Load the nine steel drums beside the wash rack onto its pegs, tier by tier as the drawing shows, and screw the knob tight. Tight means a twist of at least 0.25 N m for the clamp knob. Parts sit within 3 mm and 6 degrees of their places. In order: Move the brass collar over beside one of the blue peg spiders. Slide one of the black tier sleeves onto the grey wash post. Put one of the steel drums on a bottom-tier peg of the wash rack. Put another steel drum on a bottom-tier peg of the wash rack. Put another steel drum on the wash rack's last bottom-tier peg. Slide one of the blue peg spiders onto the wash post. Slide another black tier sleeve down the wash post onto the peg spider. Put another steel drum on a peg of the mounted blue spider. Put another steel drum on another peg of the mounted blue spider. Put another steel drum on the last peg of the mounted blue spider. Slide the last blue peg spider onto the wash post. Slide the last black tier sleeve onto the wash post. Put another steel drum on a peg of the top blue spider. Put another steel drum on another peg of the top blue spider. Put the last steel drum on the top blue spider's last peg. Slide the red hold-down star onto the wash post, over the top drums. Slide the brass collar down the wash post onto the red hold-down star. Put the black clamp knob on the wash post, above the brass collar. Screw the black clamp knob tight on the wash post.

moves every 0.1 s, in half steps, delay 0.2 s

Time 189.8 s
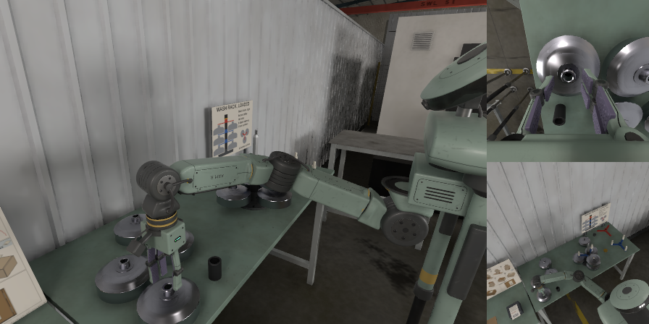C520 R457619376500600500415500552048e527573431

R498532501
R499520503
R500508500
hold
hold
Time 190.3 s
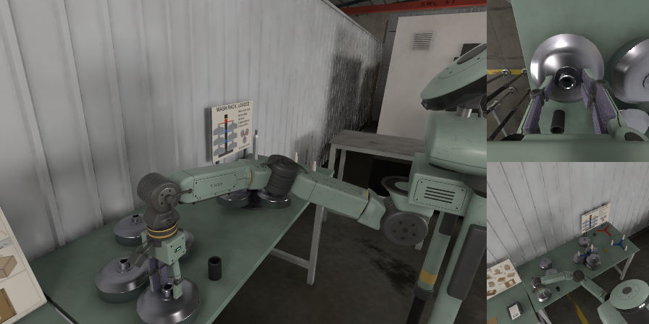C520 R456625377500600500415500552048e526576432

R500500500500500500467
hold
hold
hold
hold
hold
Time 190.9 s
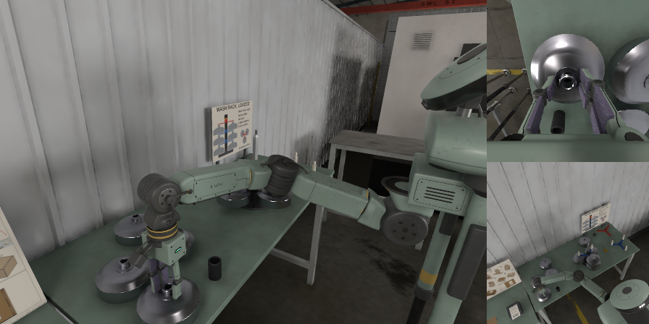C520 R456626376500600500415500552042e526576432

hold
hold
R498502501500498500500
R498502501500486500500
R498502501500472500500
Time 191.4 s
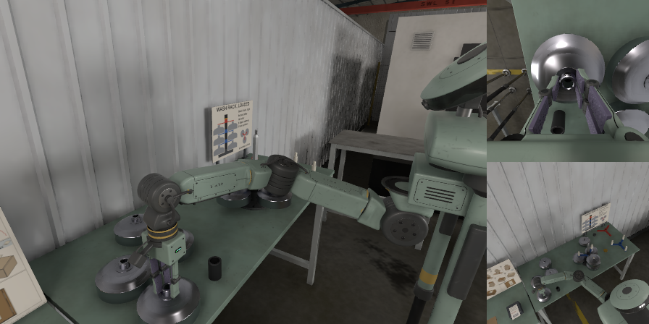C520 R456626376500600500415500552028e526576432

R498502501500464500500
R501500502500464500500
R503498501501476502500
R504496499502490506500
R509490496503496512500
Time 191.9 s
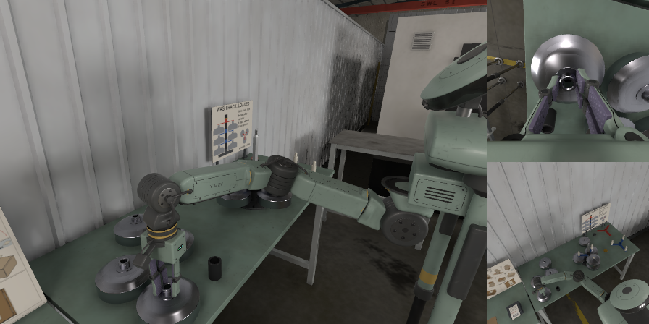C520 R456626376500600500407500536028e526576433

R515484494506498520500
R520478494509500528500
R524476493511500531500
R526478492510500532500e520476533
R524480493510500529500e513492527
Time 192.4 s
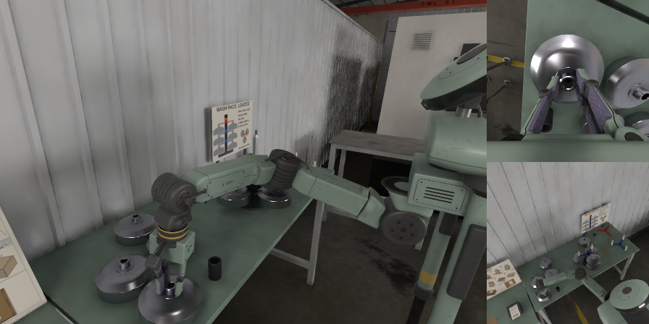C520 R459624376487599504405486528028e529572439

R520482494507500524500e509498520
R515480494505500518500e506496513
R509472496503498512500e500504507
R505462497
R503460501
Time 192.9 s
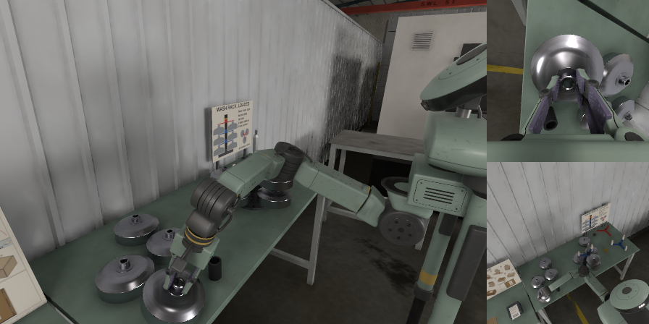C520 R464620374464593511411462527028e532569445

R504456499
R504466499
R503478498501500504500
hold
hold
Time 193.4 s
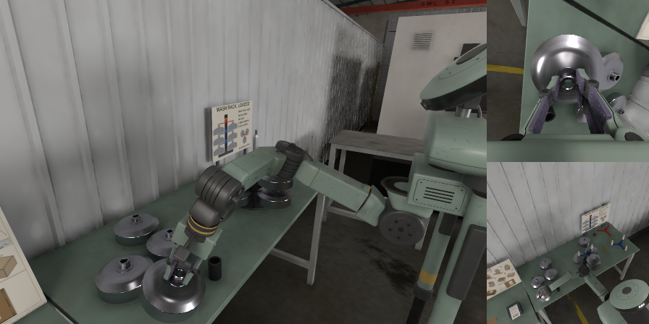C520 R465613374462592511412461526028e533568445

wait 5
R504488499
hold
hold
hold
R506484508501502504500
R509478520
R514464542502502503500
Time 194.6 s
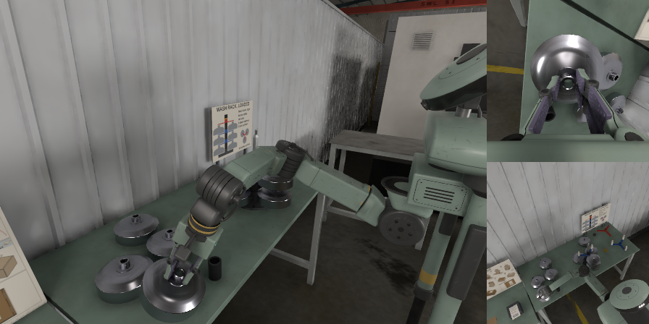C520 R465613374462592511412460526028e533568445

R516454559501504502500
R521444578501506502500
R523438588501506502500
R527436593501506502500
R525436591499506503500e548488557
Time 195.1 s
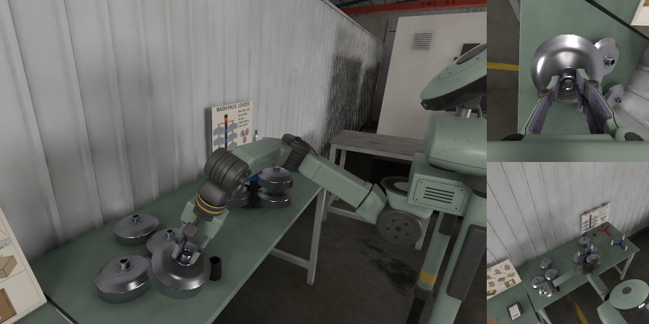C520 R468605386462591513413460528028e539564454

R525436591502506503500e547490552
R525436591502506503500e552484549
R525438591501508502500e555482545
R527440593501508502500e556486544
R524444597501506502500e555490542
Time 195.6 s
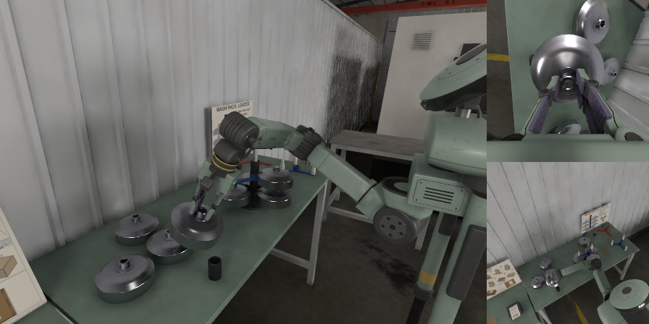C520 R474591411462591515415459532028e552560470

R524450597502506503500e554494541
R527456600501508502500e556498540
R527462600501508502500e556500537
R528468602499506503500e556504537
R529474604502506503500e555508535
